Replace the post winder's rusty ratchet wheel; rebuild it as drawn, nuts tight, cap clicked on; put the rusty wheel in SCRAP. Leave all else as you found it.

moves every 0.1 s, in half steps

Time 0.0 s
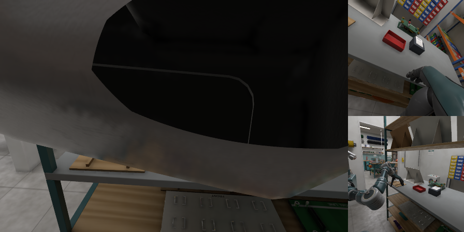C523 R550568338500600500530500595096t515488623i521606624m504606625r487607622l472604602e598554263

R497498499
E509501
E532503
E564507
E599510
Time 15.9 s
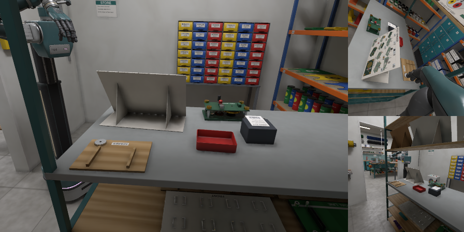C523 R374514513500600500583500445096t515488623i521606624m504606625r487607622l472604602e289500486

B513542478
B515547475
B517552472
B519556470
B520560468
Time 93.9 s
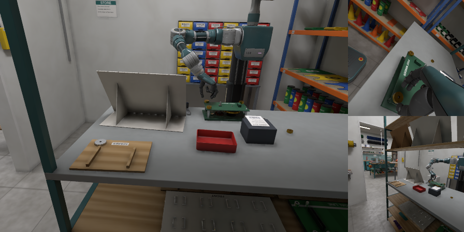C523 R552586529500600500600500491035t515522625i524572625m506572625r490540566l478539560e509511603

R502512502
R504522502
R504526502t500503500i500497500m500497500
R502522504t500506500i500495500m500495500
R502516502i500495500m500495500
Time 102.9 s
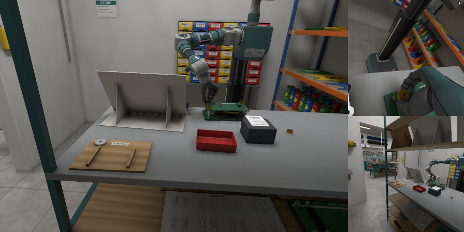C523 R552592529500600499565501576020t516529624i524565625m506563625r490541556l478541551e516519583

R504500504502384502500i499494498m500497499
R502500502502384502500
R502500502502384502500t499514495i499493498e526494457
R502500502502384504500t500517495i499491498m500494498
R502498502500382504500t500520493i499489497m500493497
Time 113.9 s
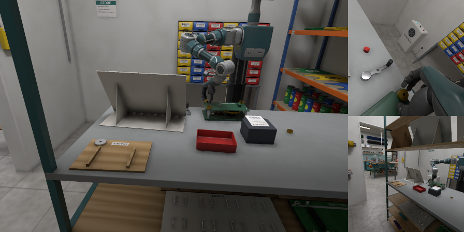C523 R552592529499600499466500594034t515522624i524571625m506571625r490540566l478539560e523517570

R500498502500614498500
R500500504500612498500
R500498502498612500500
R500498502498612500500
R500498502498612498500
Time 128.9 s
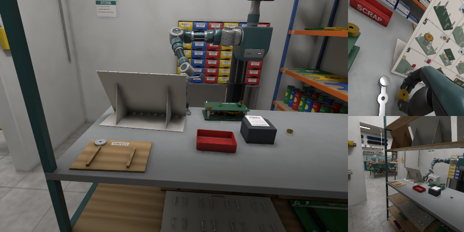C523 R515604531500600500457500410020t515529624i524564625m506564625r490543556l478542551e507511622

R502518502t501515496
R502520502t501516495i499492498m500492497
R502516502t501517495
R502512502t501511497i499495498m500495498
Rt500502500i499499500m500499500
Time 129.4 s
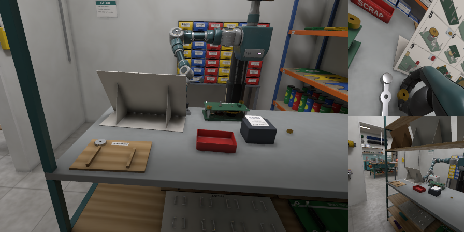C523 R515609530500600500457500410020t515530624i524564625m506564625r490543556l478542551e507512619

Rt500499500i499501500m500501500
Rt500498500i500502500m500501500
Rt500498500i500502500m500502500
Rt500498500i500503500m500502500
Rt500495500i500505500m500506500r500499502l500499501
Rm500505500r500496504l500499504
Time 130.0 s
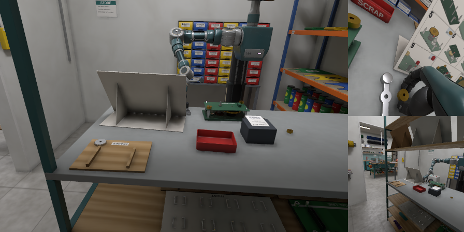C523 R515609531500600500457500410028t515526624i524568625m506568625r490543556l478541551e507512619

Rr500499505l500499503
Rr500499503l501499505
Rr499501504l501499504
Rl500500503
Rr500501503l500500502
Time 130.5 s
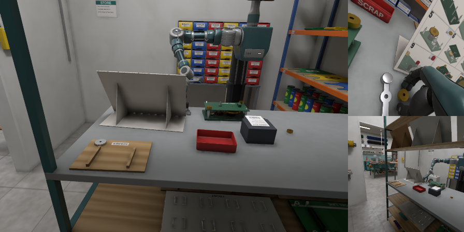C523 R515609531500600500457500410034t515522624i524571625m506572625r490541563l478540558e507512619

Rr500500502
hold
R502494500r500499501l501499501
R502486502r500499501
R502472502
R502450502r500499501
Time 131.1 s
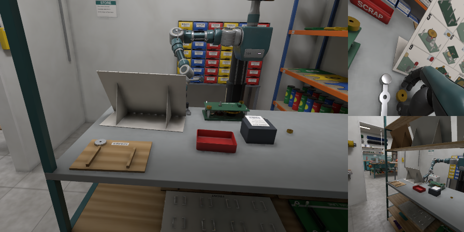C523 R515606531500600500457500410034t515522624i524571625m506572625r490541565l479539560e507512620

R504430500
R508416498
R516418493500508500500
R525434487500534500500
R533456480500560500500
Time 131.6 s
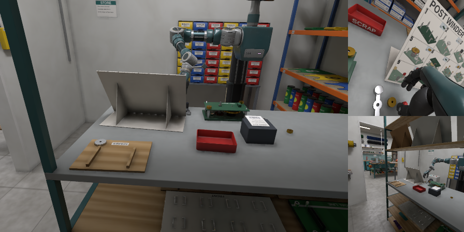C523 R518587529500600500449500414034t515522624i524571625m506572625r490540566l479539560e507510626

R539472472500582500500
R544484468500598500500e506508374
R550494466500604500500
R552498464500606500500e534498343
R554500467500606500500e547496350
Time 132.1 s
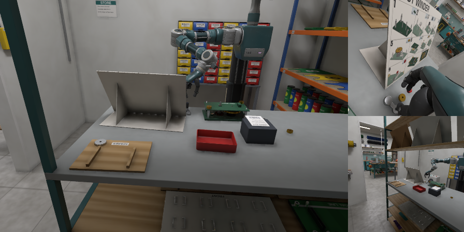C523 R529584521501600500402501481034t515522624i524571625m506572625r490540566l479539560e511512595

R552496464500606502500
R554500469502606502500
R554500469502606500500e565502395
R554502469500604500500
R554498465500604500500
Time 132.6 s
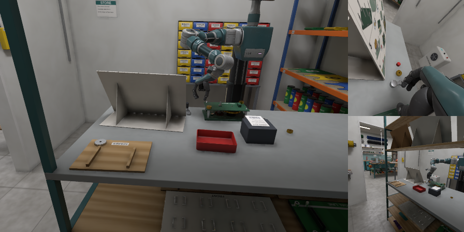C523 R542583512500600500427500569034t515522624i524571625m506572625r490540566l479539560e526512566

R552498466500604500500e566472427
R548498470498604500500e557470441
R533496478496604500500
R518506493500604498500
R504504498498604498500
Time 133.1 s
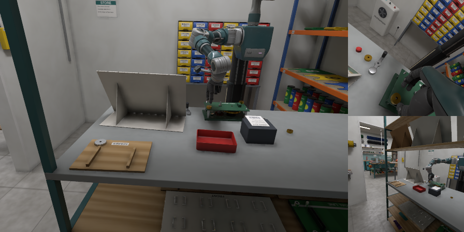C523 R552584505500600500513500599034t515522624i524571625m506572625r490540566l479539560e537512555

R502504502498604500500
R500504504498604500500
R500504504498604500500
R500504504498604500500
R500504504498600498500
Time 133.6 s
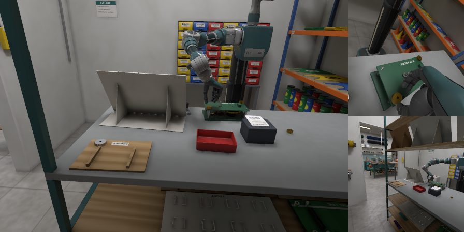C523 R552585505499600501588501548034t515522624i524571625m506572625r490540566l479539560e525514567

R500504504496590498500
R500502502496574500500
R502502502498550500500
R502502504498530500500
hold
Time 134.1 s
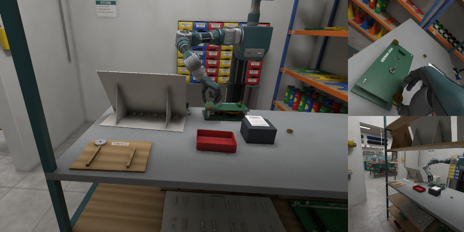C523 R552586505500600500600500493034t515522624i524571625m506572625r490540566l479539560e517514580

hold
R502498502500500500500
hold
hold
R502504502
R502512502
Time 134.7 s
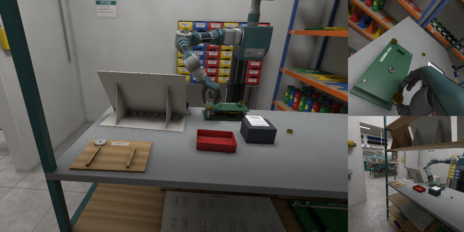C523 R552587505500600500600500491034t515522624i524571625m506572625r490540566l479539560e517514581

R502520502
R500524502t500502500i499497500m500497500
R502522502t500504500i499495500m500495500
R502516502i500495500m500495500
R502508502t500504500i500495500m500495500
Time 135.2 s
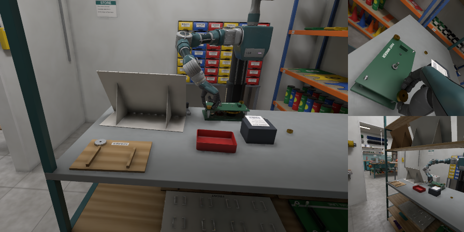C523 R552592505500600500600500491026t515525624i524566625m506567625r490540566l479539560e517516580

Rt500499500i501500500m500499500
Rt501512497i499495498m500495498r500501499l500501499
Rt503529490i498488496m499488495r500500497l500500498
Rt506544479i497478492m499479490r500500497l501500497
Rt506543477i497478491r500500497l501500497
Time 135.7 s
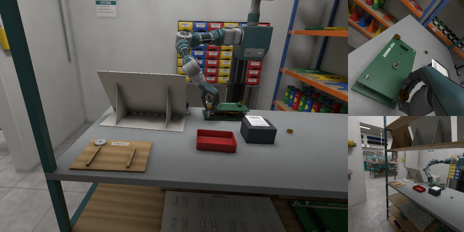C523 R552592505500600500600500491018t516530623i524563624m507563624r490540563l479539557e517516580

Rt505541479i497479492m499480490r500500497
Rt503536483i497482493m498483492r500500497l500500498
R506496502500492500500t502529488i497486495m499486494r500500497l500500498
R504498502500458502500t501522492i497490497m500490496l500500498
R504498502500418502500t500514496i498494498m501494498r500501497l500501498
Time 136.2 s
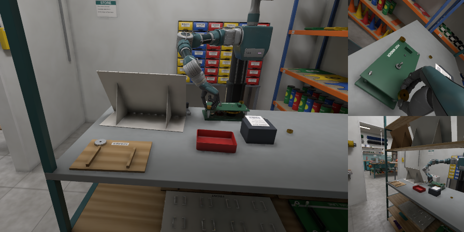C523 R552592505499600500599501511019t516529624i523563625m506563624r490540559l479539554e519517577

R506498502500398500500t500509498i499496499m500496499l500501498e558508415
R506498502502392500500t499507498i500497499m500497499r500501498l500501498
R504498502502392502500t499507499i500498500m500498500
R504498502502392502500t499509498i500497499m500497499r500501499l500501499
R504498502502392502500t499514496i499494498m500495498
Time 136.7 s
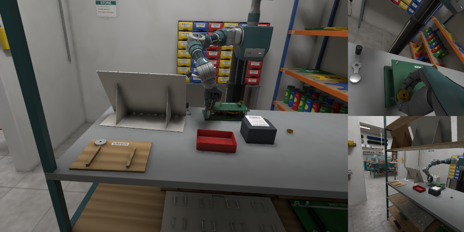C523 R552592505500600499549500587021t516528624i524564625m506564625r490541557l478541552e533518559

R504498502502392502500t499515496i499493498m500494498r499501499
R504498502502392502500t499515496m500493498r499501499
R504498502500392500500t499517495i498492498m500492497e519478481
R504498502500392500500t499516495r500501499
R504498502500390502500t499515496m499493497
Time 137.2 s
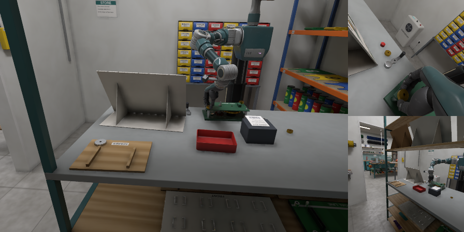C523 R552592505500600499457501590020t516529624i523564625m507564625r490543556l478541551e539513553

R504498502500390502500t499513496i499492498
R504498502500392502500m499494498
R504498502500392502500t498512497
R504498500500392502500i499493498
R504498500500392500500t498511497e460476542
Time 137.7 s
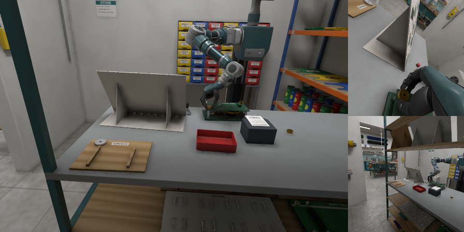C523 R552592505500600500401500515020t515529624i524564625m506564625r490543556l478541551e533508559

R506498502500392500500t499510497i499494498
R506498502500392500500t500509498i499495499m501495498e445502565
R504498502500392502500t500508498
R504500502500392500500m500493498e442514587
R504500502500392500500m500495498
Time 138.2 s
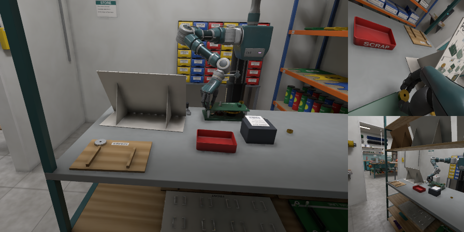C523 R552592505500600501431500427020t513529624i523563625m506565625r490543556l478541551e519507576

R504500504500394500500t501507499i500496499m500495499
R504500504498396500500t501506499i500497499m500496499e462516586
R504500502498408500500t502506499r500500501
R502500504500422500500t502505499l501500501
R502500502500434500500t501504499i500499500m500497499r500500501
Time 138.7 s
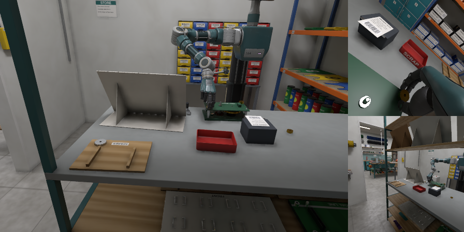C523 R552592505499600501507501400021t514528624i524563625m506564626r490543557l478541552e511509594

R502498502498470498500t500501500m500499500l500500501
R502498502498512498500t499500500i500501500m500501500r500500499l500500499
R504498502500552500500t499500500m500502500
R504498502500576500500t500499500i500502500m500502500l500500499
R502498500500592500500t500498500i500503500m500502500
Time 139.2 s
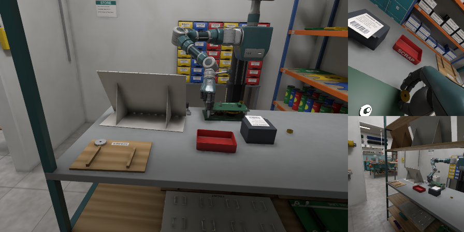C523 R552592505500600500476500403024t513527625i524564625m506568626r490542556l478541551e512510592

R500498500500604500500t500495500i500506500m500504500r500500501l500500501
R502498500500612502500t501496500i500506500m500505499r500499504l501499504
R502498500500614502500m500503499l500499503
R502498502500614502500r500498506l501498505
R502498504500614502500l500500503
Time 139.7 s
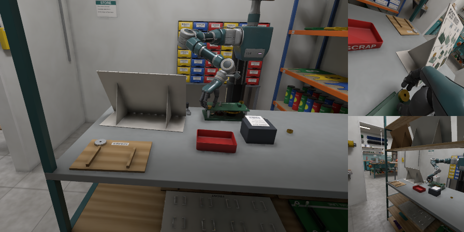C523 R552592505500600499405500468034t514522625i524571625m506572625r490540562l478540556e522512572

R502498504502612502500t501500500r500499505l500501503
R502498502502612500500r500500502l500500502e553516439
R502500502500614500500r500500502
R502500502500614500500e544516458
R502500504502612500500r500500501l501500501e542502462
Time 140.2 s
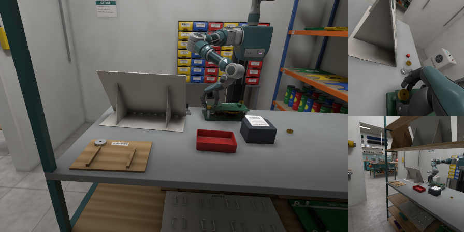C523 R552592505500600499423500563034t515522625i524571625m506572625r490540565l478540558e534517558

R502496502500612498500l501500501
R502496502498612500500
R500498504500612500500
R500498504500612500500e500516504
R502500504498612500500
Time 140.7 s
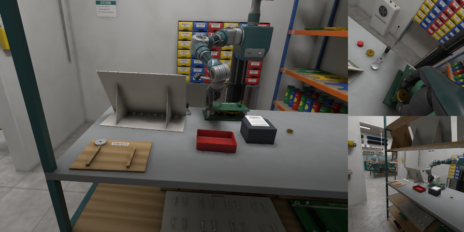C523 R552592505499600500513500599034t515522625i524571625m506572625r490540566l479540559e538520555

R502498502498612500500
R500498504498612498500
R500498504498612500500
R500500504498612500500
R502498502496612500500
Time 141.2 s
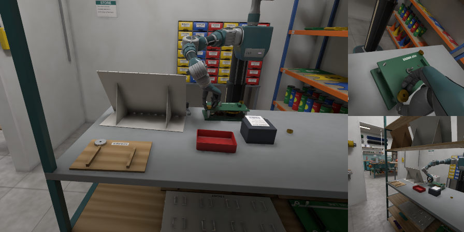C523 R552592505499600501591500541034t515522625i524571625m506572625r490540566l479540559e527521567

R502498502496612500500
R502498502496612500500
R502498502496612500500
R502498504496604498500t500506500i500495500m500496500
R504498504496590498500
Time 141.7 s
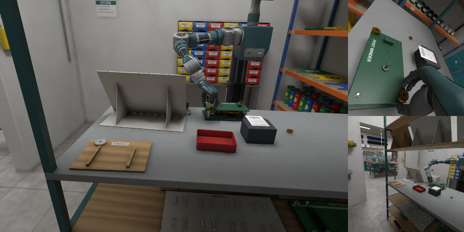C523 R552592505500600501585501447029t515525625i524569625m506570625r490540566l479540559e513518589

R504498504496578500500t500506500i500495500m500496500
R506496502498562500500i500496500m500496500
R506496502498534500500t500505499m500499500
Rt502520493i498491497m500493497r500500498l500500498
Rt503529489i498488496m499489495r500500497
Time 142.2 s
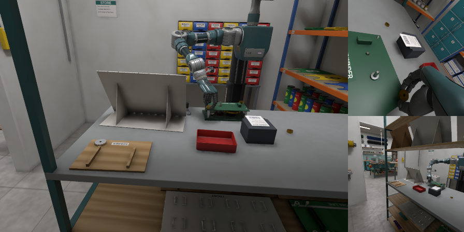C523 R552592505500600500561500421020t515530624i524564625m506565624r490540565l479540558e511515596

Rt503525490i498489496m500491496l500500497
R504498500500488500500t503525491i498488496m500490497r500500497
R504498500500462502500t503523492m500491497r500500497l501501498
R504498500500438502500t502521493i498489497l501501498
R504498500500424500500t502519494i498491498m500493498r500500497l500501498
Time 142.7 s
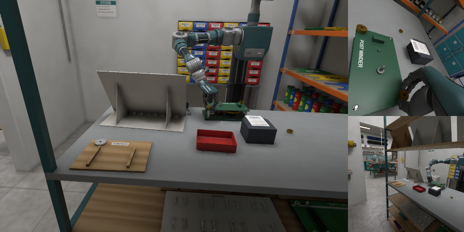C523 R552592505499600500582501442019t516530624i524564625m506564624r490540561l479541555e512517593

R504498502500408500500t501516495i499492498m500495498l500500498
R506498502502392500500t500514496i499494498m500496499r500501497l500500498
R506500502502384500500t499511497i499494498m500497499l500501498
R506500502502382500500t499510498i499495499m500498500l500501498
R506498504502382500500t499510498i499496499r499501499
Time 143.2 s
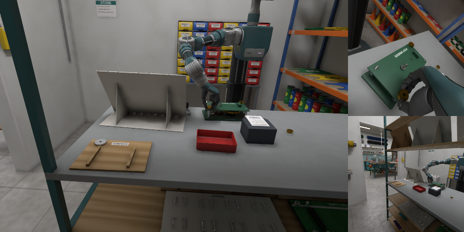C523 R552592505500600499594501534020t516529625i524564625m506565625r490541557l478542552e522522574

R506498504502382500500t499511497i499495499m500498499e568502411
R506500502502382500500t499510497i499496499r500501499
R506498502502382502500t499508498i499497499m501500500r500501499
R506498504502382502500t498507498
R506498504502382502500t498510497i499495498m500498499r500501500
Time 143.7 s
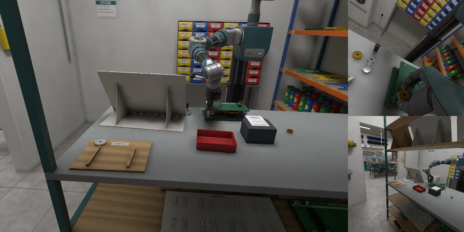C523 R552592505500600499518501598021t516529624i524565625m506565625r490542556l478542551e536522557

R504498504502382502500t498512497i499494499m500496499
R504498502502382502500t499513496i499493498
R504498502502382502500t499517495i499491498m500494498
R504498502502382502500t499516495r499501499
R504498502502382502500t499514496i499492498
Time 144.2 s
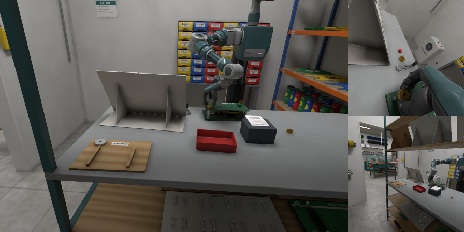C523 R552592505500600499424500565019t515531624i524564626m506566625r490543556l478542551e536517556

R504498502502382502500t500512496m500494498
R504498502502384502500t500511497i499494498m500495498
R504498502500384500500t501510497
R504498502500384500500
R504498502500386500500
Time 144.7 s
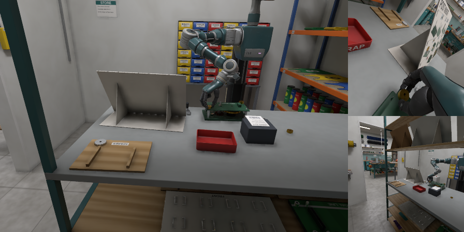C523 R552592505500600500406500466020t514530624i524564625m506566625r489543556l478542551e524512568

R502498502500386500500t501513496i498494498m500494498e446484581
R502498502500384500500
R504498502500384500500t502515496i499493498m500493498
R502498502500390500500t502517495i499492498m500492497
R502498502498404500500t503518494i499491497m500491497
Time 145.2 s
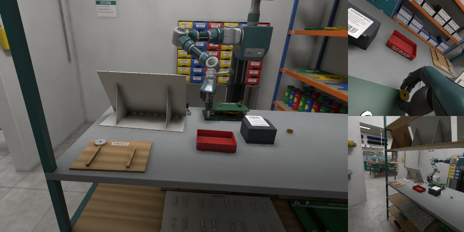C523 R552592505500600501478501402019t514530624i524563625m506565625r489543556l478542551e513510590

R504500502498420500500
R504500502498432500500t502515496i499493498m500493498
R504498500498466500500t500506498i499498499m500497499
R504496500500508500500t499500500i500501500m500501500
R504498502500548500500t500499500i500502500m500502500
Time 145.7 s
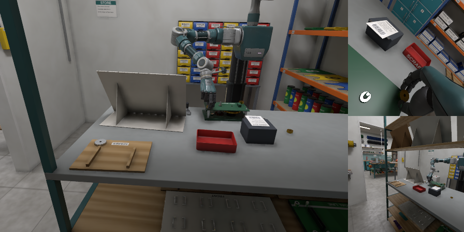C523 R552592505500600500507500400022t513528624i524564625m506566625r489543556l478542551e511510595

R504498502500574500500t500499500i500502500m500502500
R502498500498592500500t501499500i500503500m500502500
R500498500498604500500t501496500i500505501m500504500r500500501e528502429
R502498500498612500500t501494500i500505501r500500503l500498504
R502496500500616502500t501496500m500502500r500498506l500499503
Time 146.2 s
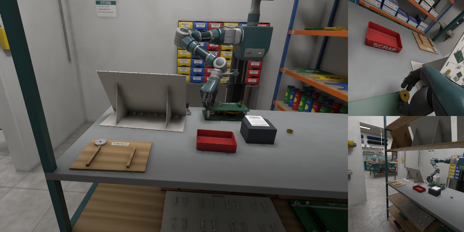C523 R552592505501600500428501430032t514523624i524570626m506571625r490543558l478540553e516511582

R502498502500616502500i500502500r501496505l501498506
R500498502500616502500r500498505l501499504e556510417
R500498502500616502500r500499504l501499504
R502498502500614502500
R502498504502614502500r500500502l500500502
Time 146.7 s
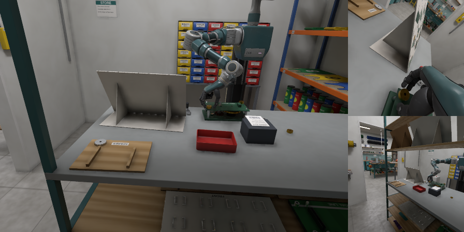C523 R552592505501600499403501525034t515522624i524571626m506571625r490540565l479539559e529514563

R500498504502616502500l500500501e544520458
R502498504500614500500e540502462
R502498504500612500500
R502496502500612500500e525510479
R502498504500612500500
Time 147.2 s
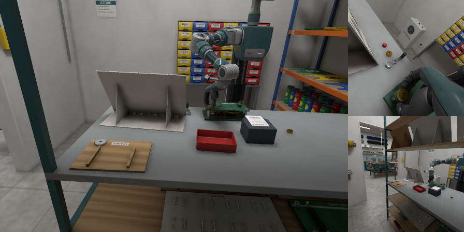C523 R552592505500600500471500596034t515522624i524571626m506571625r490540566l478539560e538517554

R500498504500612500500
R500500504500612500500
R500500504498612500500
R502498504498612500500
R500498504498612498500
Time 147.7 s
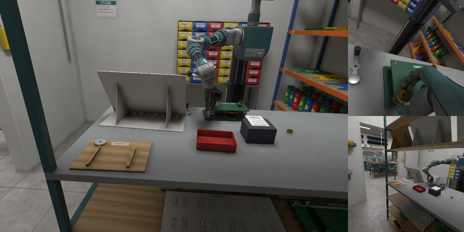C523 R552592505499600500566500575034t515522624i524571626m506571625r490540566l478539560e533521560

R500500504498612498500
R500498502498612500500
R502498502498612500500
R504498502496612500500
R502498504496612500500
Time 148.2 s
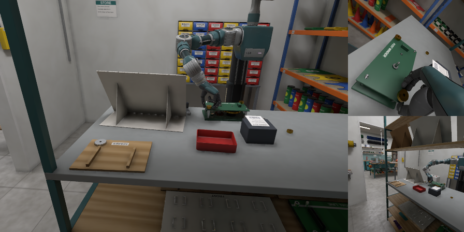C523 R552592505499600501599501483034t515522624i524571626m506571625r490540566l478539560e518520580

R502496504496606500500t500504500i500495500m500496500
R504498504496590500500t500505500i500494500
R506498502496578500500i500494500m500496500
R506498502498564500500t500504500i500496500m500496500
R504496502498536500500t501507498i499496498m500497499
